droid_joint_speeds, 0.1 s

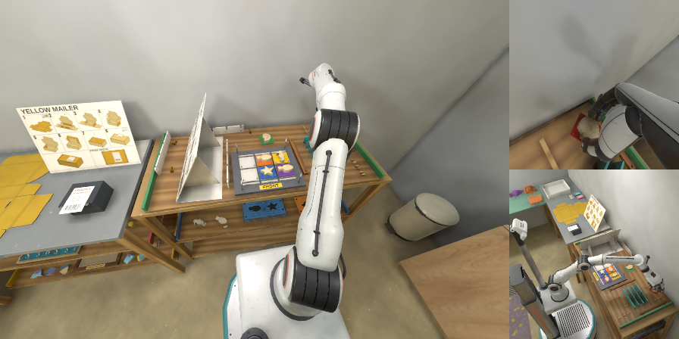R joints 21 47 53 -50 62 41, 795 -379 110, 3 -6 -100, 44 -90 7, 49, tips 22 30 176, 34 98 178, 8 103 179, -14 59 80, -31 59 72. Torso joints 389. Base. Camera 19 142 652, 63 -10 -77, -16 -99 0

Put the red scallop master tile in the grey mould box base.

[-0.13, -0.76, 1.00, 0.19, -0.48, 0.00, 0.75, 0.000, 0.000, 0.000, 0.000, 0.000, 0.000, 0.000, 0.000, 0.000, 0.000, 0.000, 0.000, 0.000, 0.000, 0.000, 0.000, 0.000, 0.000, 0.00]
